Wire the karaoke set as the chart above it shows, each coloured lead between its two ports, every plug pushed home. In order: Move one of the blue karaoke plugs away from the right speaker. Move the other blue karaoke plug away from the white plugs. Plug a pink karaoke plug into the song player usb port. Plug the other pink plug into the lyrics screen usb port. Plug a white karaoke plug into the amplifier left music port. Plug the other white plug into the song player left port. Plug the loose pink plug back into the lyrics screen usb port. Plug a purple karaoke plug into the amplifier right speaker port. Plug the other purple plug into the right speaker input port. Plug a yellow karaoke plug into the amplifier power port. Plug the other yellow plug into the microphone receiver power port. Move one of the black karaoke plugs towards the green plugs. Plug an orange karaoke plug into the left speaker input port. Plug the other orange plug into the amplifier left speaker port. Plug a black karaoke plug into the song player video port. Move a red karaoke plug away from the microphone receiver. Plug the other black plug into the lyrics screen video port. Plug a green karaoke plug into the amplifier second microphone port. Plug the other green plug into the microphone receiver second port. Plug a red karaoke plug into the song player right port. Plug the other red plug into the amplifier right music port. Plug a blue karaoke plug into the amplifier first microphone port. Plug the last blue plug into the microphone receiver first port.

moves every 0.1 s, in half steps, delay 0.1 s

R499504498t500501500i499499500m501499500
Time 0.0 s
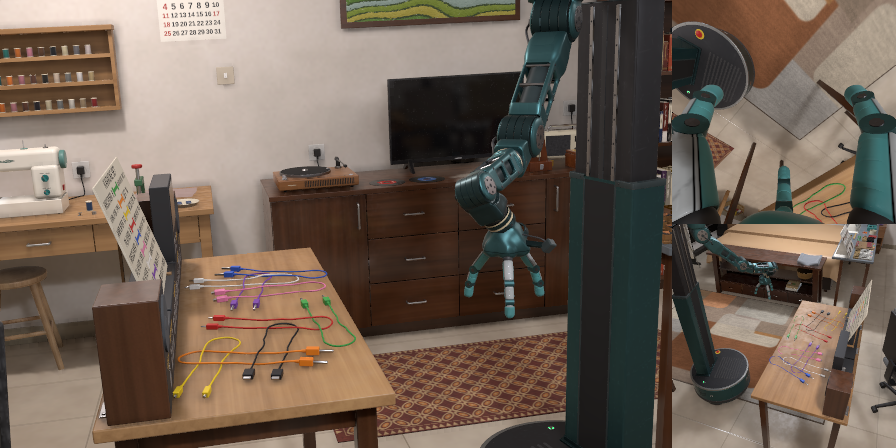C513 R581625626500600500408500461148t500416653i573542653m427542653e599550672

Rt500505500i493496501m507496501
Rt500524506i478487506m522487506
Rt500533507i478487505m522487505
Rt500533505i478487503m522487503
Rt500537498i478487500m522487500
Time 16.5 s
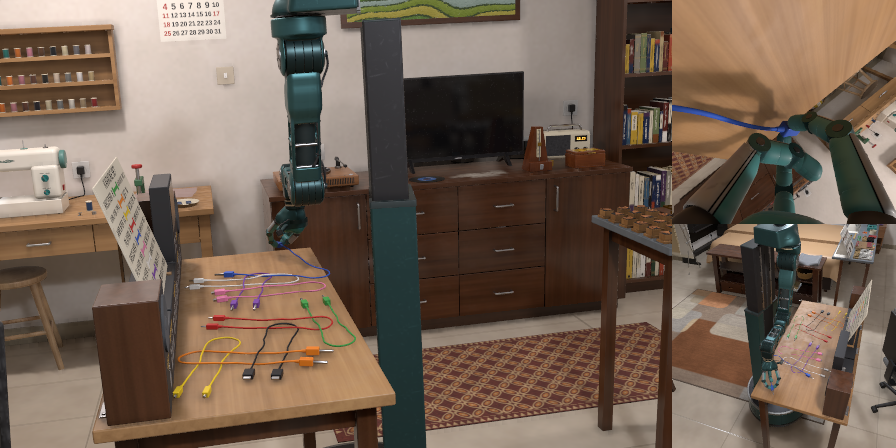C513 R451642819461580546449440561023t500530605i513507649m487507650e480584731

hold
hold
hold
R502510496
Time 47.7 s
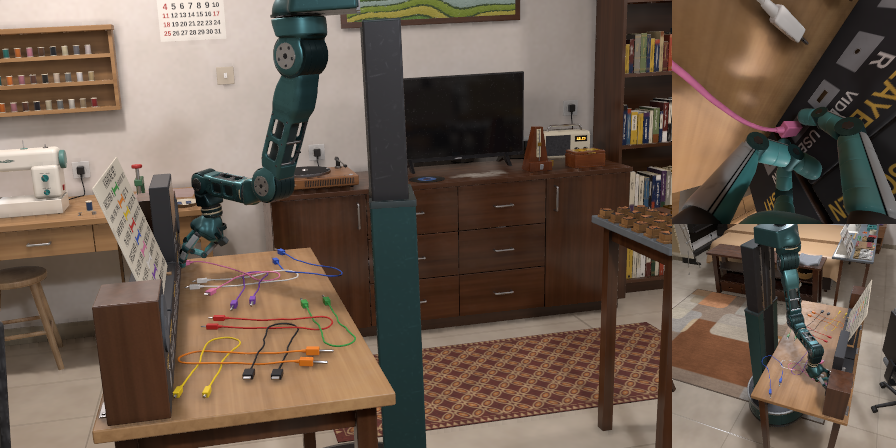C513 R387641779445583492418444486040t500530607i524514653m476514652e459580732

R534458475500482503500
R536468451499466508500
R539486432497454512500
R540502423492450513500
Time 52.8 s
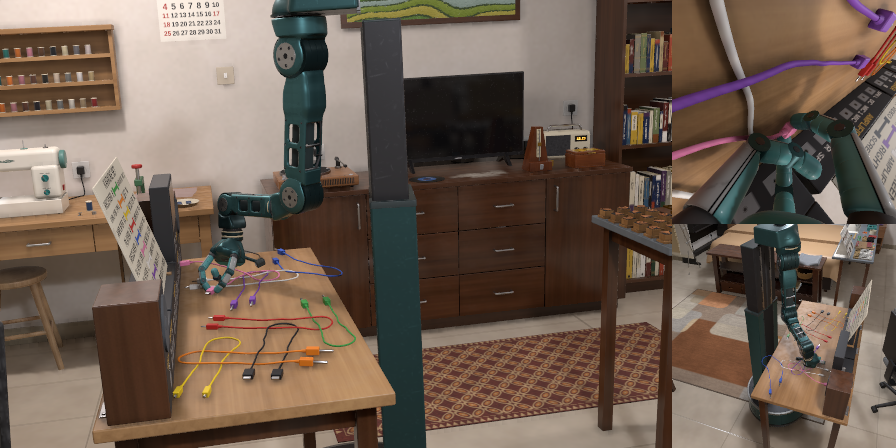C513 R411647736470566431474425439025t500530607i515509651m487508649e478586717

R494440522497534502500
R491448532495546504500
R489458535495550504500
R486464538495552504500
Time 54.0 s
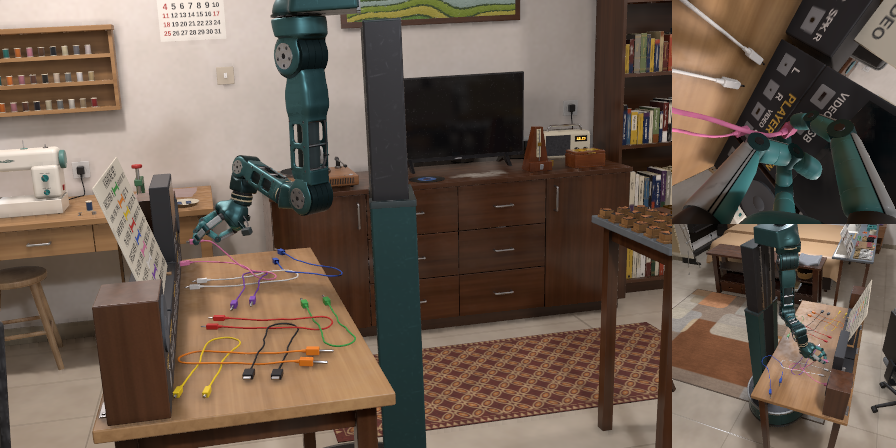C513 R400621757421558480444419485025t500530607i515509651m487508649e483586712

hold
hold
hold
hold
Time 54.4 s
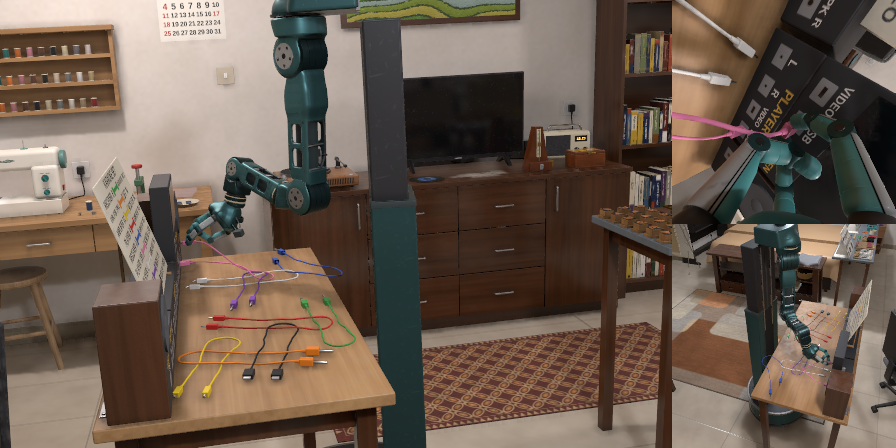C513 R395621757420557482444418488025t500530607i515509651m487508649e482586714

hold
R501504494
hold
hold
hold
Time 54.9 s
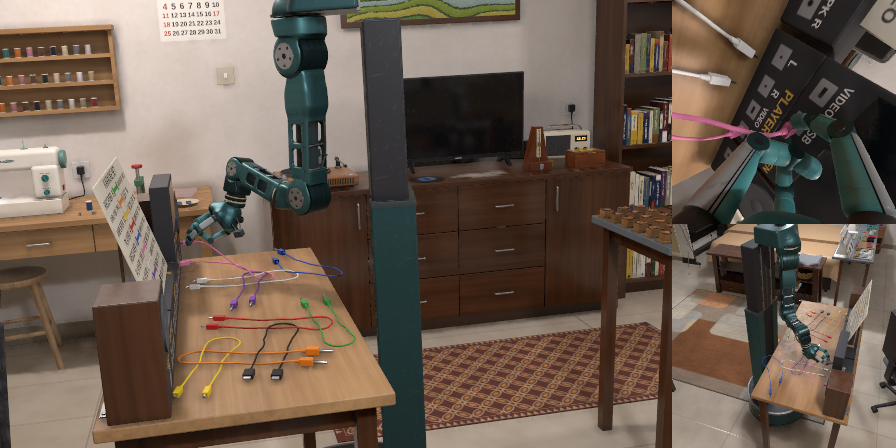C513 R395621757420557482444418488025t500530607i515509651m487508649e482586713

R494504492502500496500
R486504491
R481504491502500496500
R484504492
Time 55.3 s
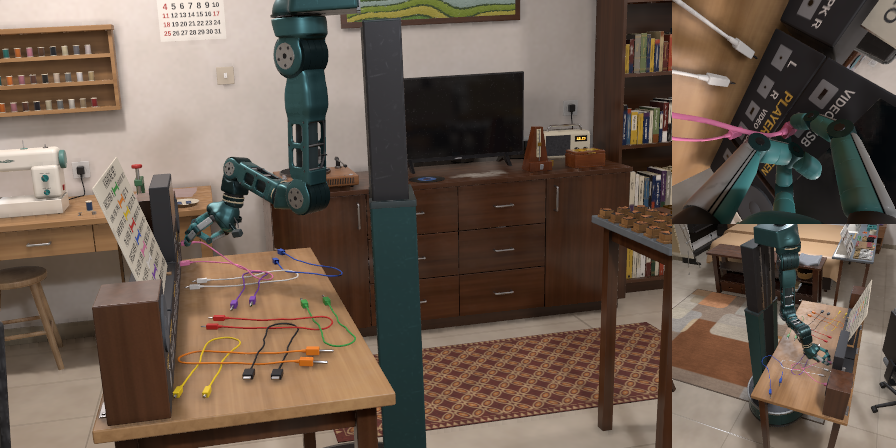C513 R394621756421559483443419487025t500530607i515509651m487508649e481586714

R490504493
hold
hold
R487504492
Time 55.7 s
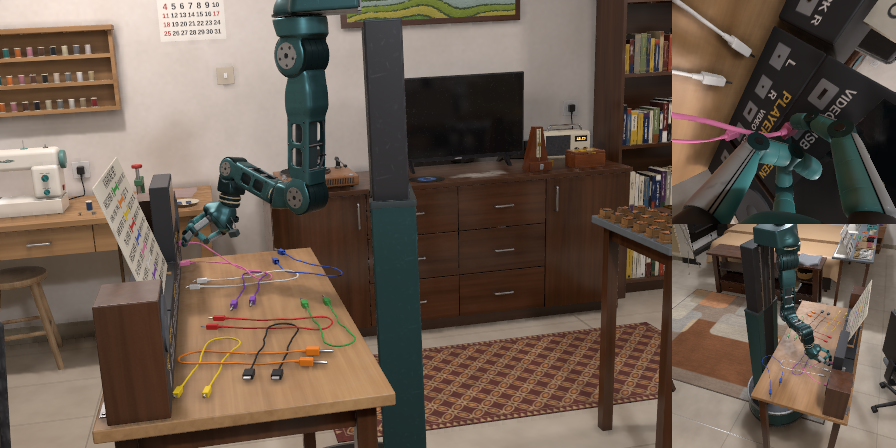C513 R392621756422560483442420487025t500530607i515509650m487508649e480586715

R481504491
R478504491
R476504491
hold
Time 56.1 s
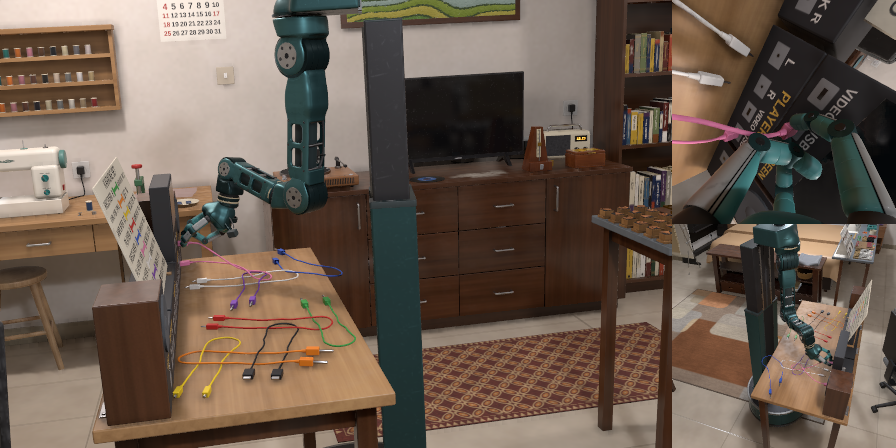C513 R391622756422560483442420487025t500530607i515508649m486508648e479586716

hold
R492504493
R498504494
R505504496
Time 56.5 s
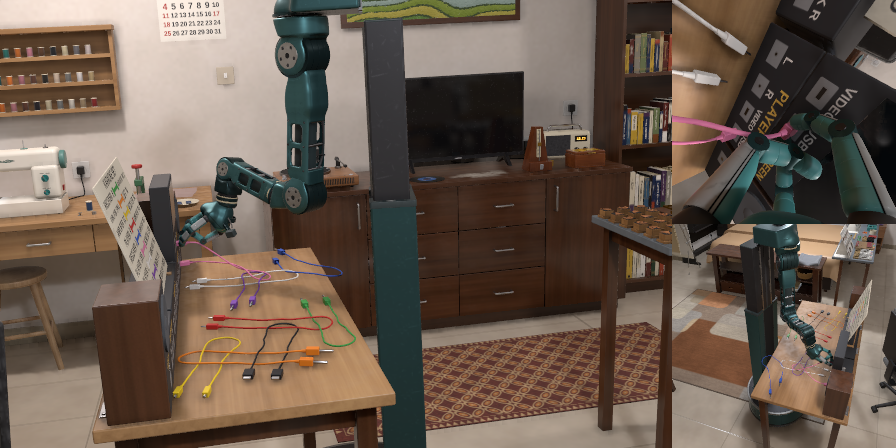C513 R390621756422560483442420487025t500530607i515509649m486508648e479586716

R510502497
R509502496
hold
hold
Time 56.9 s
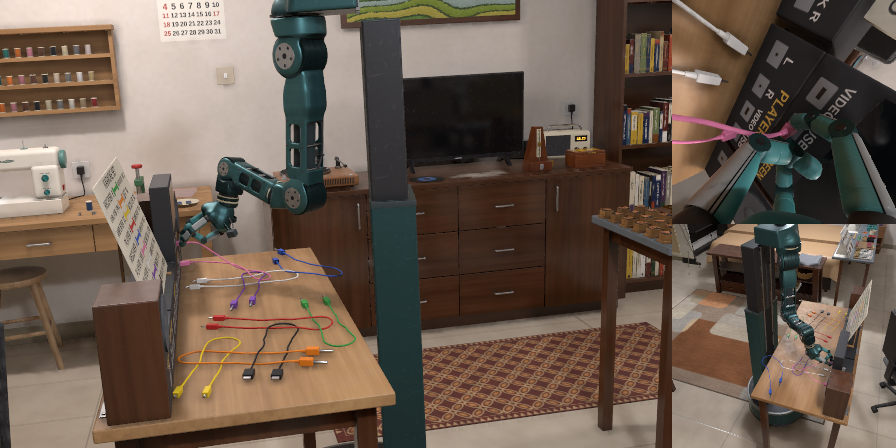C513 R391621756421559483442420487025t500530607i515509650m486508649e480586715

R509502496i510506499m491505498
Ri509505498
R506502495i509505498m491505498
Ri506503501m492505501
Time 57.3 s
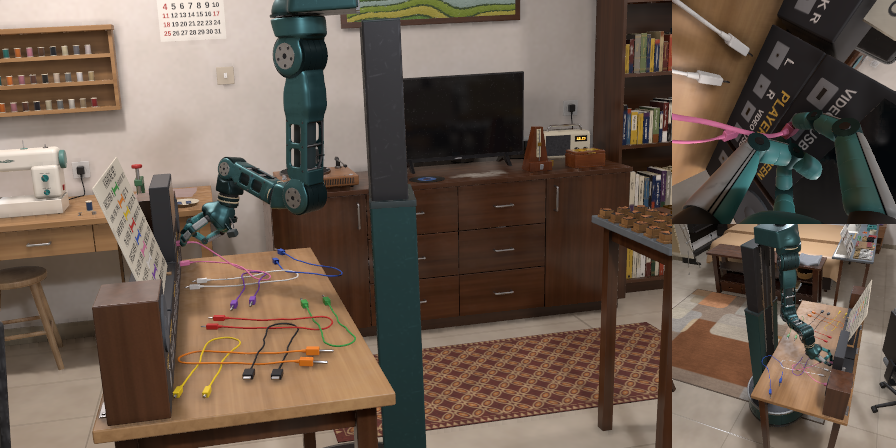C513 R392621756422560483442420487032t500530607i520511648m482510647e480586715

Ri500500503m498501504
Ri497498504m503498504
R502504496
Rm503498502
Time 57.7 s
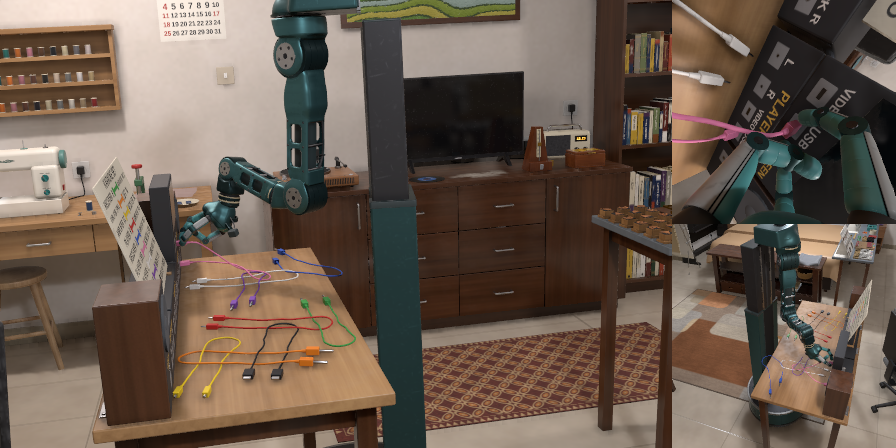C513 R392621756422560483442420487041t500530607i524514650m476514649e480586715

hold
hold
R522488499500502500500
R540482500500502497500
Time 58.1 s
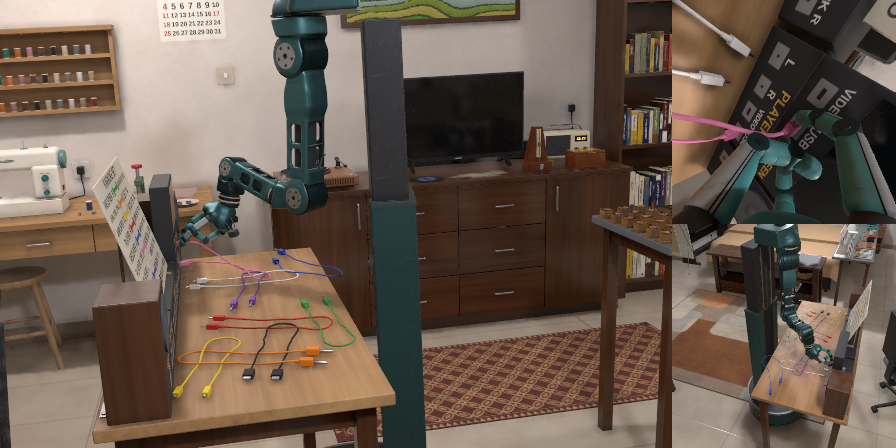C513 R392621756422560483442420487035t500530607i521512652m479512652e480586715

R546520491502508489500
R538572477505514479500
R518596460506516471500
R501590450505514466500
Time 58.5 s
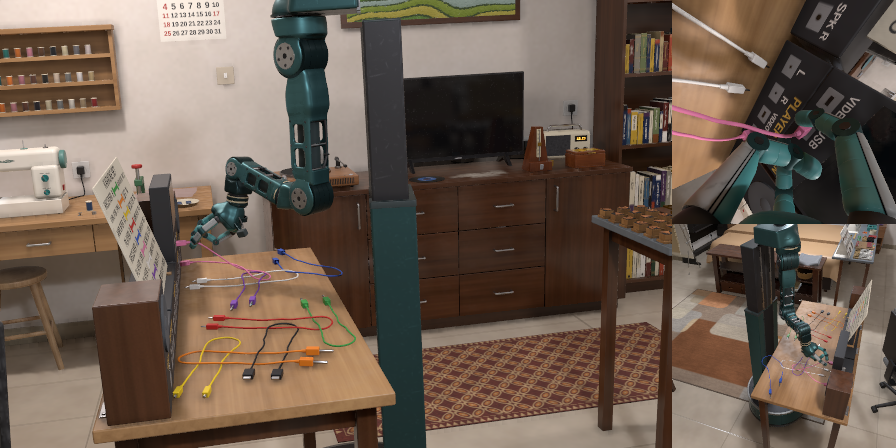C513 R399623756424564487437423489035t500530607i521512652m479512652e485586711

R495564449504512468500
R497540455503512473500
R501518472502508486500
hold
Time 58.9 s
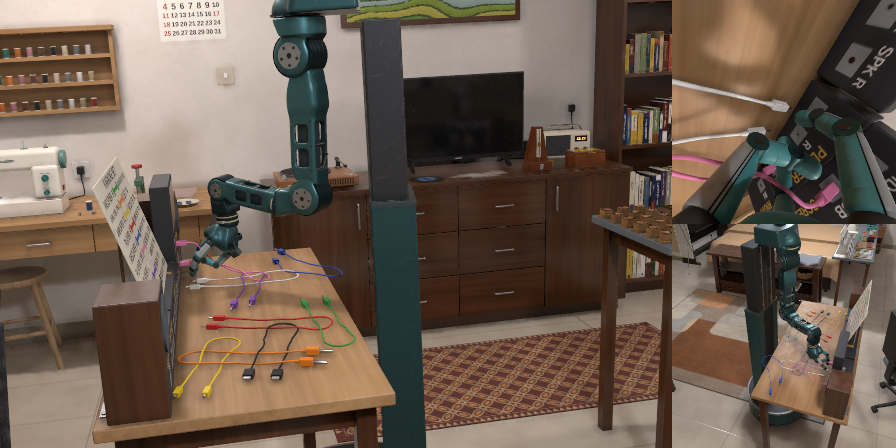C513 R400640746441581497419441495035t500530607i521512652m479512652e483586712

hold
hold
hold
hold
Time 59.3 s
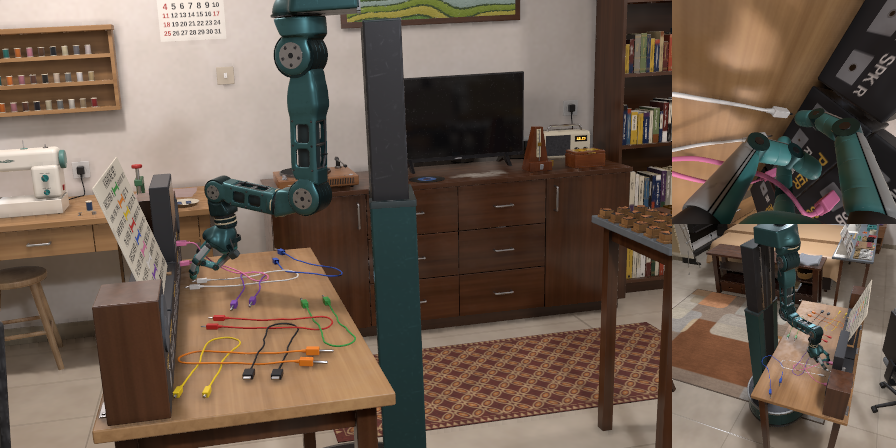C513 R400641745443582498418443495035t500530607i521512652m479512652e483586712

R500502493
R498502491500500500500
hold
hold
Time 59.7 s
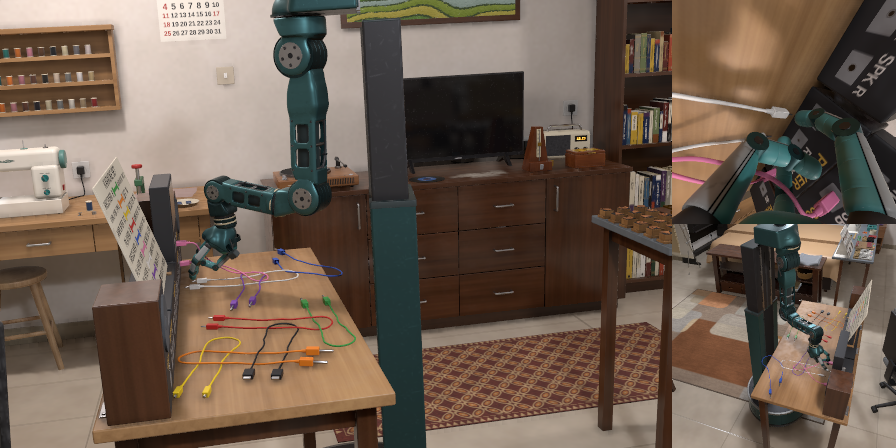C513 R400641745443582497418443495035t500530607i521512652m479512652e483586713

hold
hold
R502520496
R502536496
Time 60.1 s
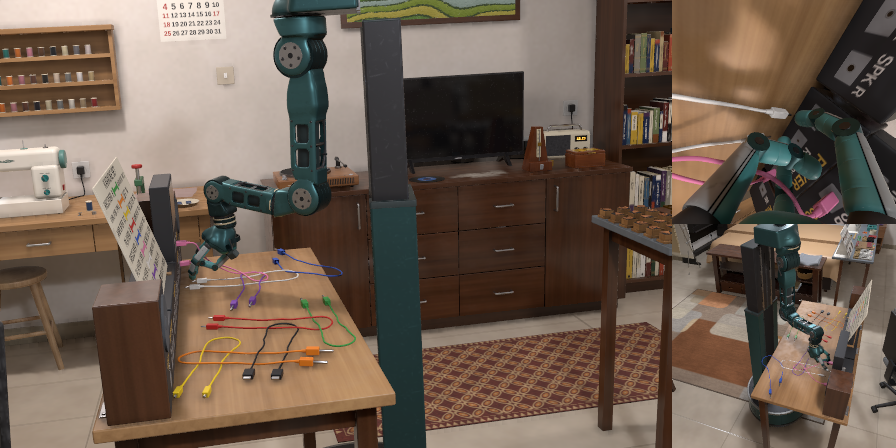C513 R400641745443582497418442495035t500530607i521512652m479512652e483586713

R502540496
R501532494500502500500
R501518494
hold
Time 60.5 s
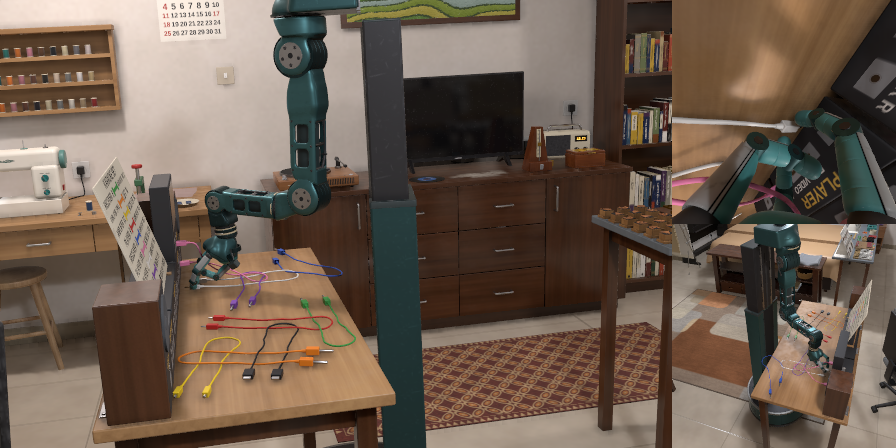C513 R400648745443582497418443496035t500530607i521512652m479512652e483586713

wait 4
R502502496
hold
hold
hold
Ri491495501m509495501
Ri483490492m517490492
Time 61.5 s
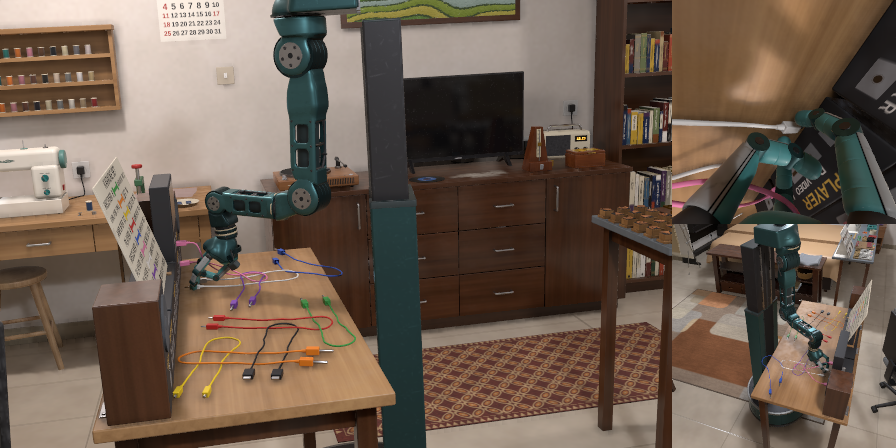C513 R400648745443582497418443496035t500530607i521512652m479512652e483586713

Ri481489490m519489490
Ri482489488m518489488
Ri482490488m518490488
Ri482490488m518490488
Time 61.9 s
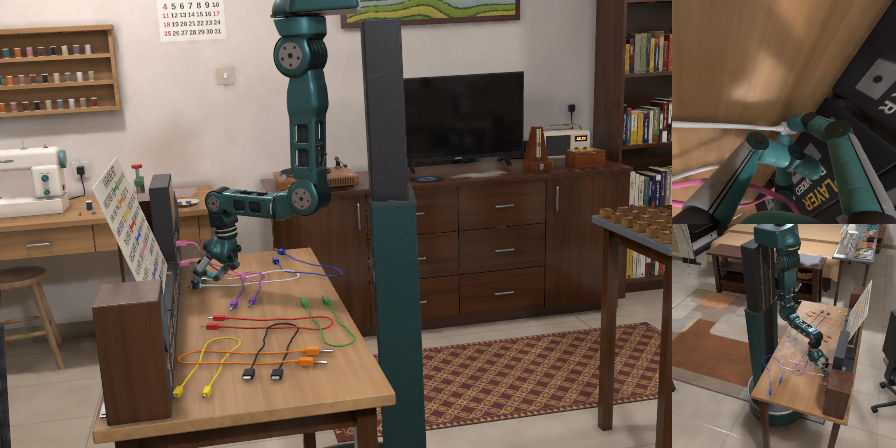C513 R400648745443582497418443496021t500530607i512507650m488507649e483586713

hold
hold
hold
R501480494
R505460489
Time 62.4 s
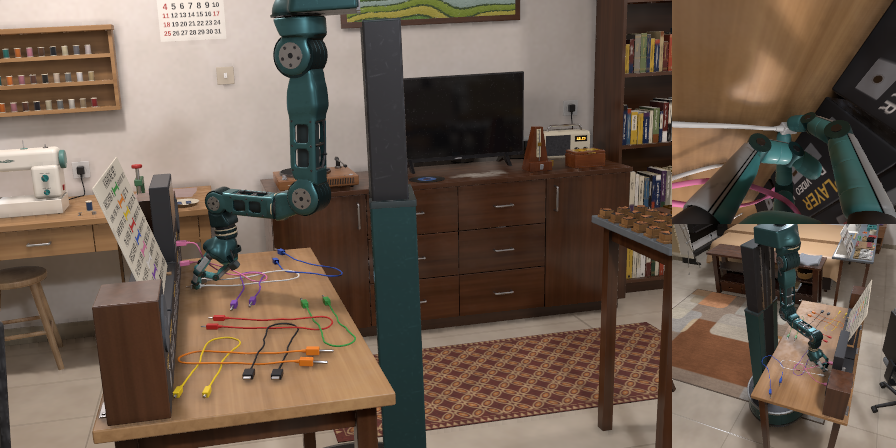C513 R400648745443582497418443496020t500530607i511507649m489506649e483586713

R516452468500496497500
R530458443500494493500
R534470418501494492500
R535480400501492494500
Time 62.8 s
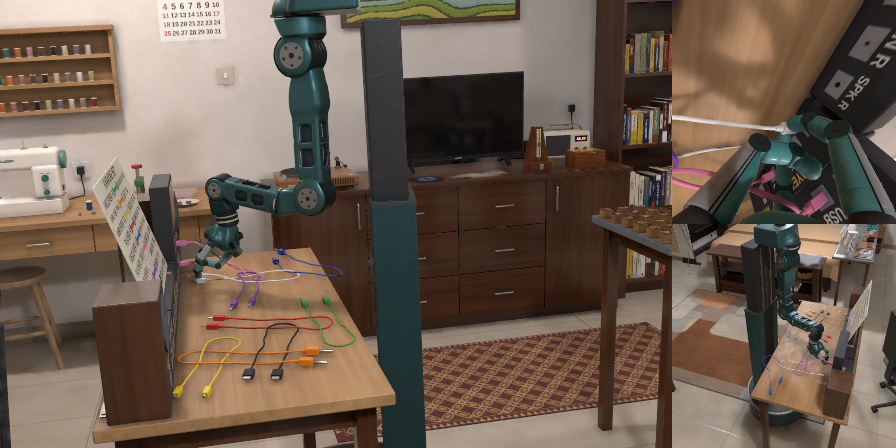C513 R403639740445583496417444495021t500530607i511507649m489506649e486586711

R527486388500490497500
R519488384498490501500
R518494383498490507500
R519504384498490511500
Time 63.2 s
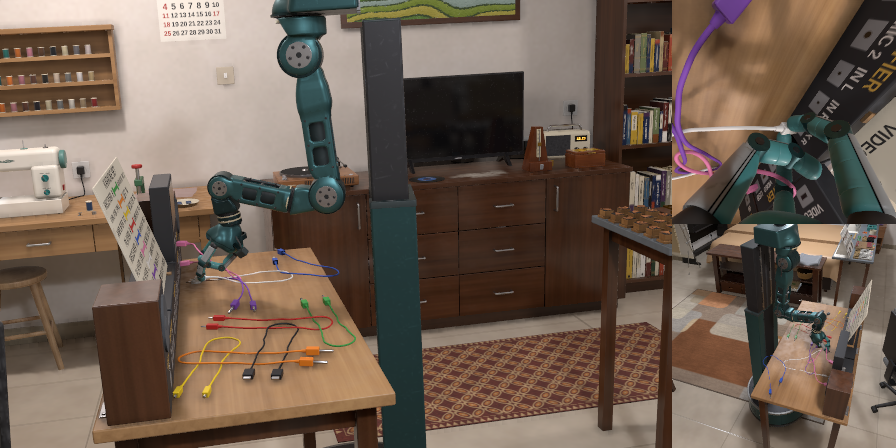C513 R409634716447584493416446489021t500530607i511507649m489506649e494585712

R508518400498492511500
R493532423497494510500
R478534454
R475530476500498503500
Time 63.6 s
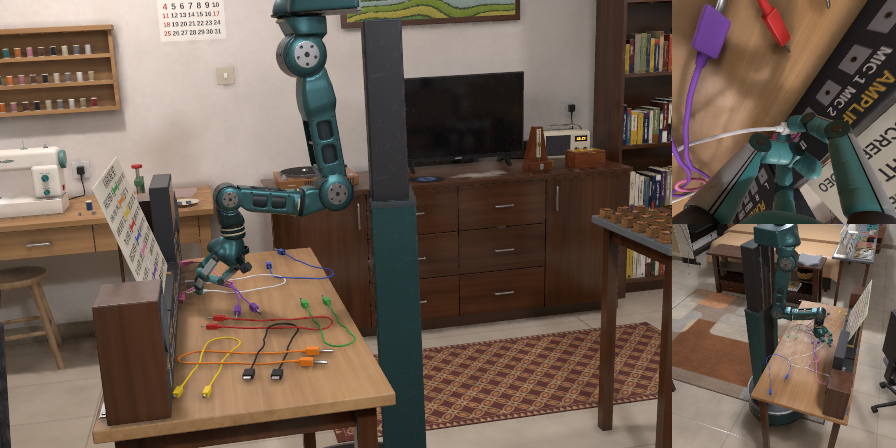C513 R410638699441580490421440486020t500530607i511507649m489506649e497585716

R483518487
hold
hold
R504502495
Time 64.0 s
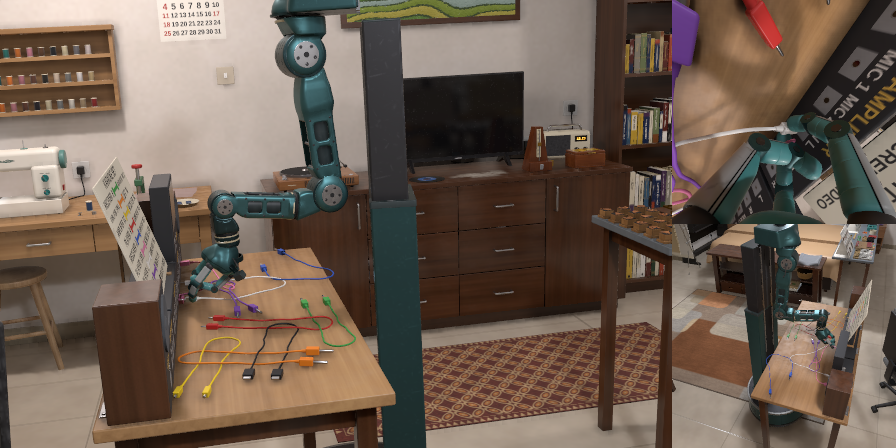C513 R406641698440580489422439485021t500530607i511507649m489506649e494585716

hold
hold
hold
hold
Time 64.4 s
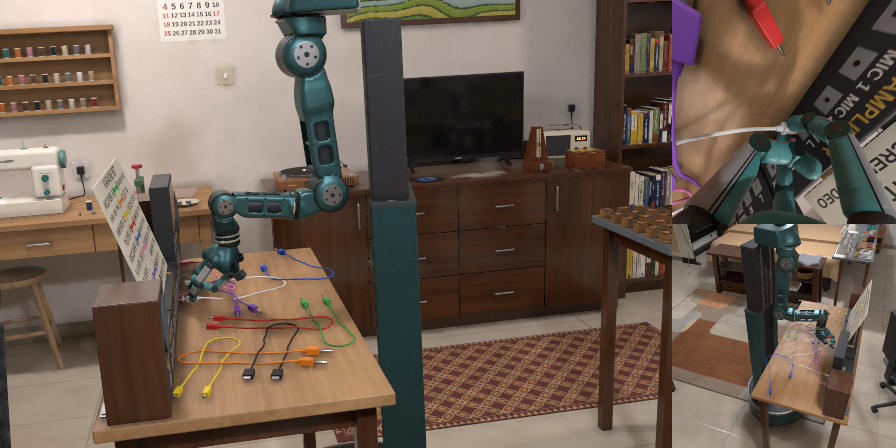C513 R407641698440580489422439486020t500530607i511507649m489506649e494585715

hold
hold
hold
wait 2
R494504492
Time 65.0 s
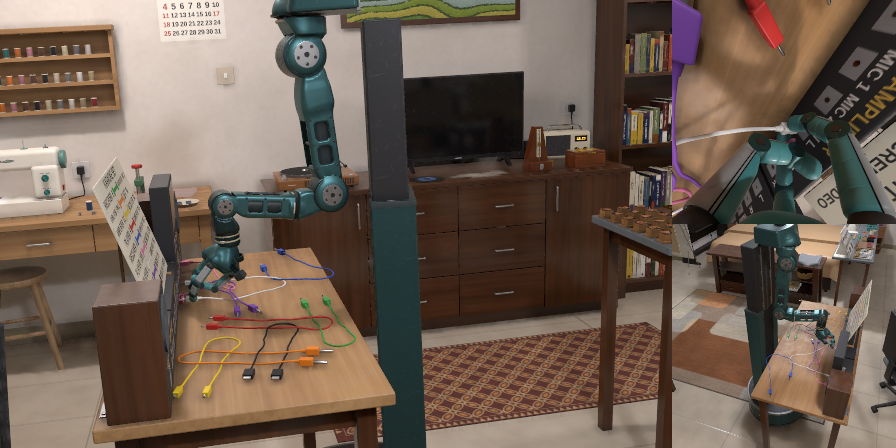C513 R407641698440580489422439485021t500530607i511507649m489507649e494585716

R488504491
R485502489
R486502491
R484502492
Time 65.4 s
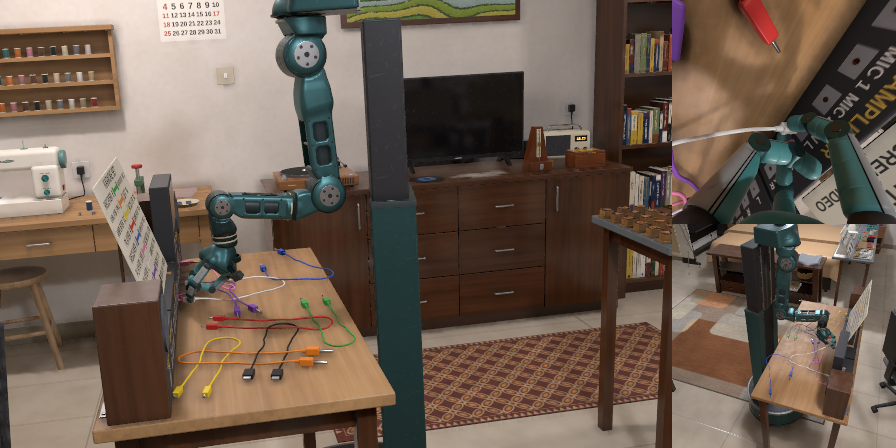C513 R405641697440580489422439485020t500530607i511507649m489506649e492585715

R483504490
R479504488
R479504488
R475502489
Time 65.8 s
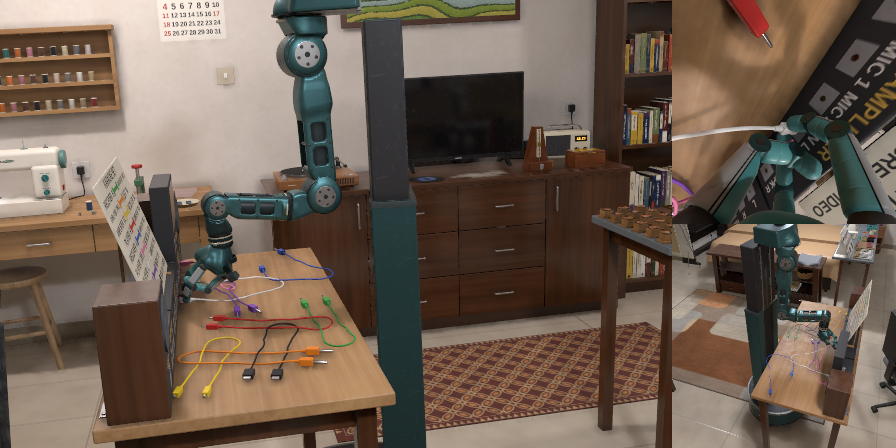C513 R403641697441580489421440485020t500530607i511506649m489506649e489586714

R472502489
R472502489
R477504489
R488504491
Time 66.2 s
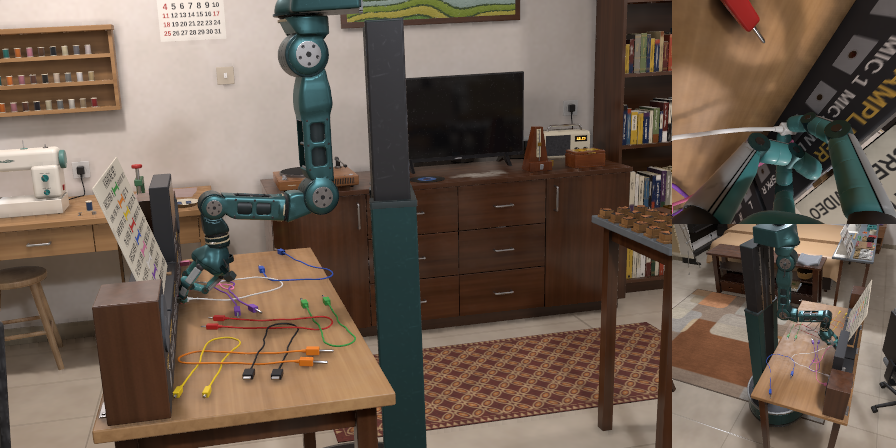C513 R401641697441580489421440485020t500530607i511506649m489506649e487586713

R495504494
R502504493t500499499
R506502495
R509502496
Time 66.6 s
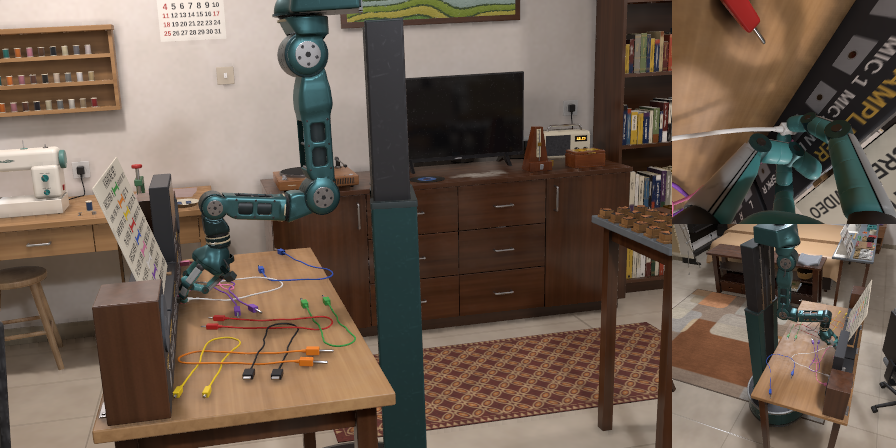C513 R401641697440580489422439486020t500530607i511506649m489506649e488586713

hold
hold
hold
R500504493
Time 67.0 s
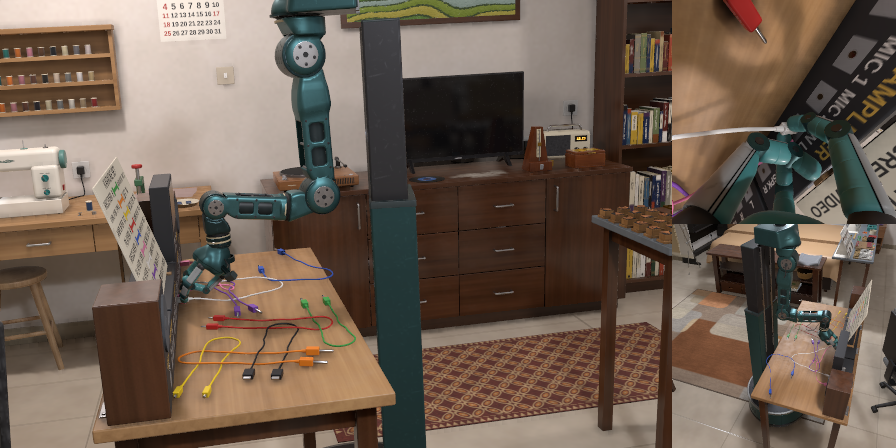C513 R401641697440579489422439486020t500529606i511507649m489506649e489586714

R494504492
R488504491
R484504492
R484504492
